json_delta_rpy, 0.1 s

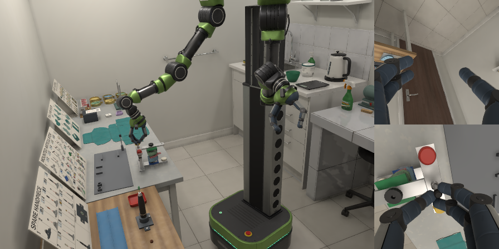R 641 -236 964, 14 -5 -99, 88 -46 14, 0, tips 0 -10 145, 12 10 147, -12 1 143. L 388 562 1228, 41 46 -79, -38 87 31, 67, tips 0 42 145, 12 -42 147, -12 -41 147. Base. Camera 1247 1199 1705, -50 -77 -40, -81 58 -8

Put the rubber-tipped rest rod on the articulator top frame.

{"right": {"position": {"x": -0.7, "y": 0.8, "z": -0.1}, "rotation": {"roll": 0.0, "pitch": 0.0, "yaw": -12.3}}}
